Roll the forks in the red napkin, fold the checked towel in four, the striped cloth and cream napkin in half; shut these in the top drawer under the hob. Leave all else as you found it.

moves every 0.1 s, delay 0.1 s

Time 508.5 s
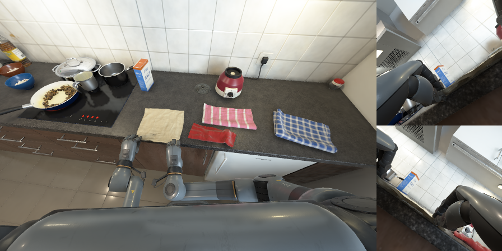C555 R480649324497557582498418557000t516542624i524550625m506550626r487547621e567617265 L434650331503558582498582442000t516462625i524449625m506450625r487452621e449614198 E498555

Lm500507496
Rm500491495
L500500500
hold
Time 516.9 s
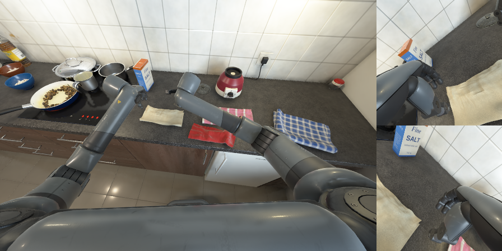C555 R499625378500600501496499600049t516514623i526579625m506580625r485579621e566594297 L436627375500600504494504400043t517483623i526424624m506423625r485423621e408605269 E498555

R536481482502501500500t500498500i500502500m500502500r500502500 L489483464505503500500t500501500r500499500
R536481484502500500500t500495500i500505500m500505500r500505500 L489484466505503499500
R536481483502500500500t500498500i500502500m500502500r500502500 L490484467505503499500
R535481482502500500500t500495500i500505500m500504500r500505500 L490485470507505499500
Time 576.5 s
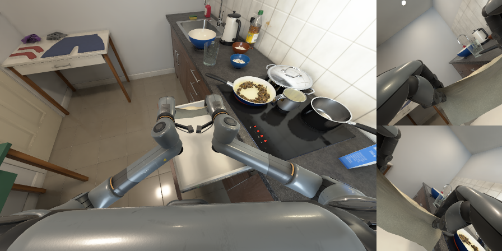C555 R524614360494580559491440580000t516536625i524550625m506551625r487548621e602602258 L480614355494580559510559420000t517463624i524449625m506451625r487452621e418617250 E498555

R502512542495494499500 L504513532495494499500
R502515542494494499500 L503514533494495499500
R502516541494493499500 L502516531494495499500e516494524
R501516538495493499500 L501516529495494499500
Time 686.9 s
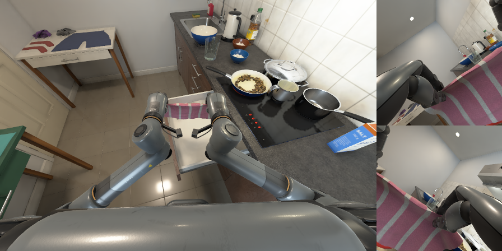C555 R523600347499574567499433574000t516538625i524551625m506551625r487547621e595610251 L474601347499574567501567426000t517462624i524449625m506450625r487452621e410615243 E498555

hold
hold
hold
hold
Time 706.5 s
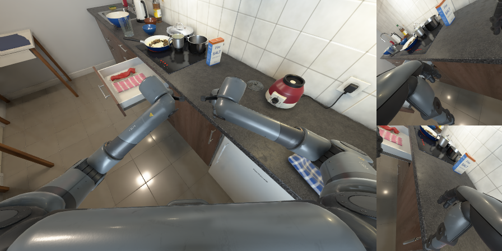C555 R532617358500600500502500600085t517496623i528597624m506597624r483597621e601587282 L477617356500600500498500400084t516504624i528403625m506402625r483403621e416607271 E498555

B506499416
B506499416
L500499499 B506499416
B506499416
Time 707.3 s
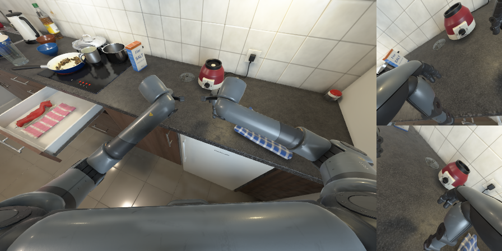C555 R532617358500600500502500600085t517496623i528597624m506597624r483597621e601587282 L477617356500600500497500400084t516504624i528403625m506402625r483403621e416607272 E498555

B505499428
B505499431
B505499435
B504499439
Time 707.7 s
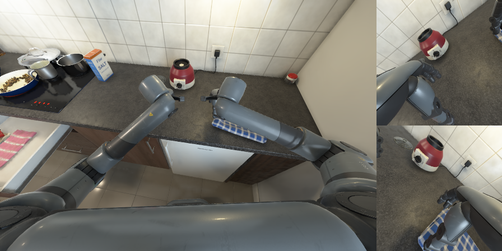C555 R532617358500600500502500600085t517496623i528597624m506597624r483597621e602587282 L477617356500600500497500400084t516504624i528403625m506402625r483403621e416607272 E498555

R499500500 B504499444
B504499449
L499500499 B503499454
B502499460
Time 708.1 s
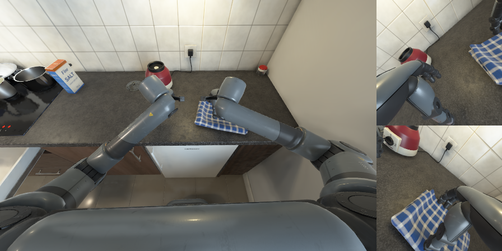C555 R532617358500600500502500600085t517496623i528597624m506597624r483597621e602587281 L477617356500600500497500400084t516504624i528403625m506402625r483403621e417607273 E498555

B502499465
L499499500 B502499470
R499500500 L499500500500499500500 B502499476
L499500500 B501499483
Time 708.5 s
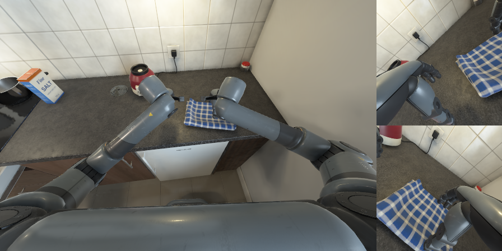C555 R531617358500600500502500600085t517496623i528597624m506597624r483597621e603587280 L477617356500600500498500400084t516504624i528403625m506402625r483403621e417607275 E498555

R498500500 L499500500 B500499490
R498499500
hold
hold
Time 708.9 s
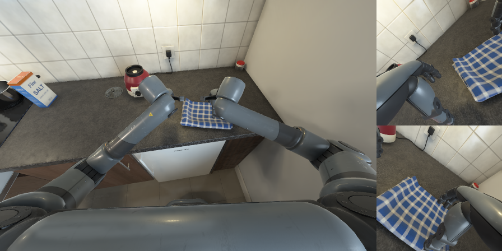C555 R531617358500600500502500600085t517496623i528597624m506597624r483597621e603587280 L477617356500600500498500400084t516504624i528403625m506402625r483403621e418607275 E498555

L500500500
R501500500
hold
hold
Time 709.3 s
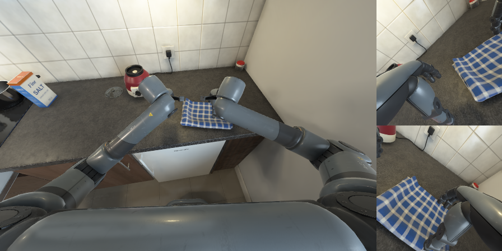C555 R531617358500600500502500600085t517496623i528597624m506597624r483597621e603587280 L477617356500600500498500400084t516504624i528403625m506402625r483403621e417607274 E498555

hold
R512506491499501500500 L516507495499501500500 B500500500
R524511483 L532513490
R528514481498502500500 L538515488499502500500
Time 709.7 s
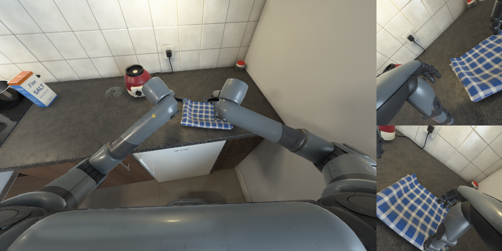C555 R535618355500600499503501600085t517496623i528597624m506597624r483597621e605587278 L482619355500600499497499400084t516504624i528403625m506402625r483403621e420607274 E498555

R527514483498502500500 L535515489498502500500
R522516485498502500500 L529517492498502500500
R517516488498502500500 L524518494499502500500
R513517491498502500500 L519518495499502500500
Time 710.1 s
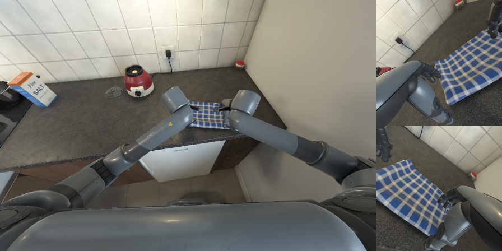C555 R545625348500600497506503600085t517496623i528597624m506597624r483597621e612586267 L495626351500600496494496400084t516504624i528403625m506402625r483403621e426609276 E498555

R512517493 L516518496498501500500
R510519495499501500500 L514519496
R508520496 L511520498
R505520497 L507520499
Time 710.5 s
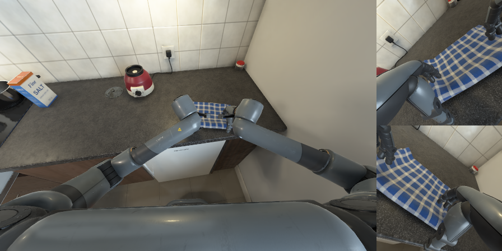C555 R550633346499600495508505600085t517496623i528597624m506597624r483597621e614586261 L502634349500600494493494400084t516504624i528403625m506402625r483403621e431611275 E498555

R502518498 L504518499
R501515499 L502515499e497501498
R500511500e499501500 L500512500
R500508500 L499508500
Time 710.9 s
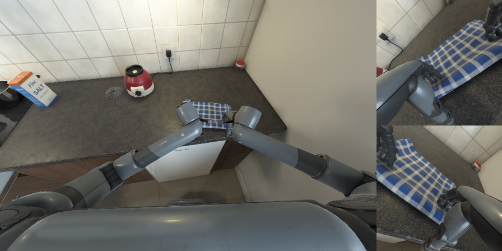C555 R551641345499600495508505600085t517496623i528597624m506597624r483597621e614588258 L504642349500600495493495400084t516504624i528403625m506402625r483403621e431612274 E498555

R500506500 L500506500
R500504499
L500502500
hold
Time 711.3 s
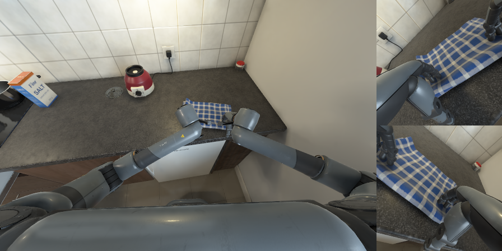C555 R551642345500600496508504600085t517496623i528597624m506597624r483597621e614588259 L504644349500600495493495400084t516504624i528403625m506402625r483403621e431612274 E498555

hold
R499503499499499500500m500501501 L498502497r500499499
R497503497498498500500 L496502494499499500500
R495502495498497500500 L495502492499498500500m500501500
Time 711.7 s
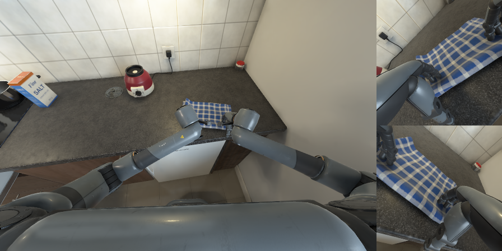C555 R551642345500600496507504600085t517496623i528597624m506598624r483597621e614588258 L503644348500600495493495400085t516504624i528403625m506401624r483402621e431612273 E498555

R494502495 L494502491499497500500m500502500
R493503495499497501500 L492502491499496500500
R491503495499496501500 L491502490499496500500m500503500r500500501
R490503494498496500500m500498501 L490502488499496500500m500503501
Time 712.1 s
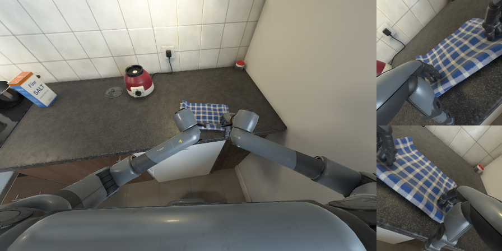C555 R549642343500600496503504600086t517496623i528597624m506599624r483597621e614588258 L501644344500600496498496400085t516504624i528403625m506401624r483402620e429613270 E498555

R488502494498496500500 L488502488499496500500
R486502494499495501500m500497501 L487502488499496500500
R486503494499495501500 L486502487499496500500
R486503494498496500500 L486502486499496501500
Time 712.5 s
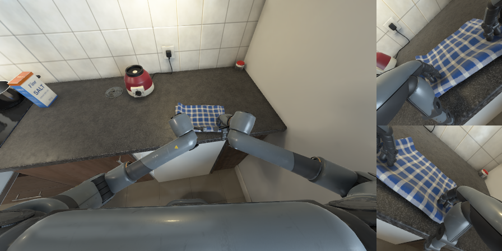C555 R544642341500600496496504600085t517496623i528597624m506598625r483597621e613589259 L496643339501600496503496400085t516504624i528403625m506402625r483402621e426615265 E498555

R486503493498496500500m500498500 L487502486498495501500m500503500
R486503493498496500500 L487502486498495500500r500500499
R488503493499496500500 L488502486499496500500
R489503493499495501500 L489502487499496500500
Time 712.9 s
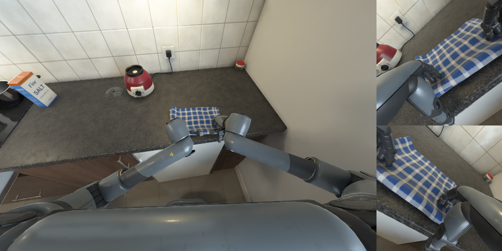C555 R537642338501600496490504599085t517496623i528597624m506597624r483597621e611591260 L490643332501600496510496401084t516504624i528403625m506403624r483403621e422617257 E498555

R490503492499496501500 L490502488500496500500m500502501
R492505490504498501500 L492504488505497501500
R494507488510499502500 L494506488510499502500e484499484
R495509486513499502500m500500501 L495508487513500502500e482497483
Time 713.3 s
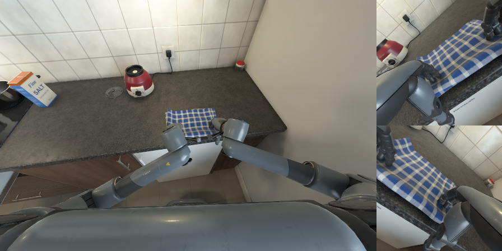C555 R534643335500600502487498599085t517496623i528597624m506597624r483597621e611592258 L487644328500600502514502401084t516504624i528403625m506402625r483403620e419617253 E498555

R497510486514500502500t500501500i500498500m500499500r500498500 L496510487514500502500i500501500m500501500r500502501e485497482
R498510486515500503500i500499500m500498500r500499500 L498510487515499502500t501496501i500503501r501506501e488498482
R500510487516500503500t500503500i500498500r500498500 L500510487516499502500t501498500i500502500m500502500r500502500
R501510487517500503500t500503500i500497500m500499500r500496500e498505467 L500510487516500503500t500496501i500504501m500501500r500504500
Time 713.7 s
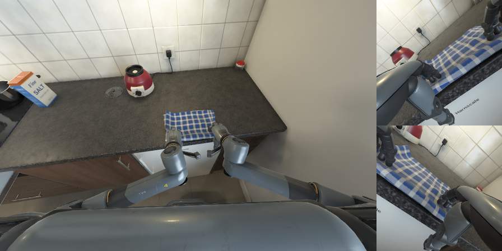C555 R533646331497597525487475596084t517497624i528596624m506599624r483596621e612596245 L486647323497597525514525404083t517502624i528404625m506402625r483406621e413616246 E498555

R501509487517500503500t500509501i500494501m500497500r501494500 L501510487516500503500t500488501i499508501m500504500
R500508488516500503500t500501500i500499500m500495500r500499500 L501509488516500502500t500499499i500502500m500504500r500501500
R501508489515500502500t500506500i500495500m500497500r500497500 L501508489515500502500t500494500i500506500m500502500r500502500
R501508489514500502500t500499499i500499500m500498500r500501500 L501508490514500502500t500505499i500501500m500502500r500499500
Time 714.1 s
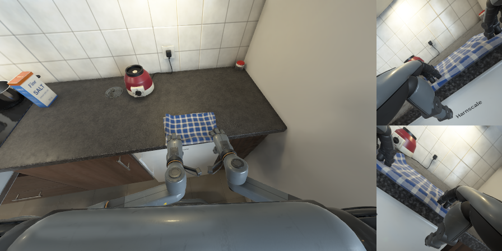C555 R533649326493587548488451587076t517502624i528593625m506596624r483592621e610598231 L486650319493587548513549414074t517496624i528405625m506405625r483407621e410615240 E498555

R501507490513500502500t500503500i500497500m500498500r500497500 L501507491513501502500t500495500i500505501m500503500r500504500
R501505494508500502500t500497500i500501500m500496500r500502500 L501505494508501501500t500504499i500502500r500499500
R501503498 Lm500503500
Rr500502500 Li500502500
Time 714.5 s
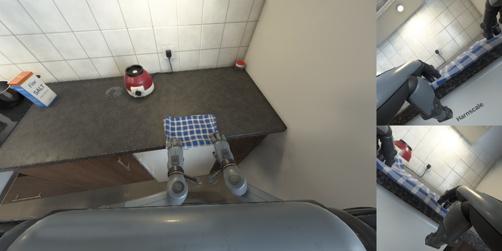C555 R534651323492579561489438578074t517503624i528592624m506594624r483591621e608599225 L487651316492579561511562422073t517496624i528406625m506406624r483408621e410615239 E498555

Rm500496501 Lt500502500
Ri500499501 Li500503500m500503500
R500500500500500500500t500502500i500497501r500498500 Lt500498500i500504500m500504500r500502500
R500499501503500500500t500504500i500496500m500498500r500495500 L499499501502500500500t500495500i500503500m500501500r500506500
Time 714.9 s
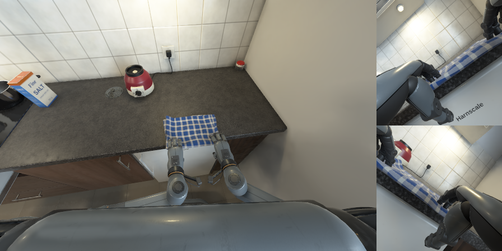C555 R534651323491579561489438578076t517501624i528593625m506594625r483593621e608599225 L487651316492579561511562422076t517499624i528407624m506407624r483407621e410615239 E498555

R500497503505500501500t500511500i499493500m500497499 L499496502505500501500t500488500i500506501m500503500
R500495504506500501500t500502500i500498500m500496500r500498500 L499495503507500501500t500498500i500504500m500504500r500502500
R500494504507500501500t500504500i500498500m500498500r500496500 L500494504507500501500t500494500i500506500r500504500
R499496504507500501500t500511500i500494500m500495500r500495500 L499496504506500501500t500502500i500501500m500502500r500502500
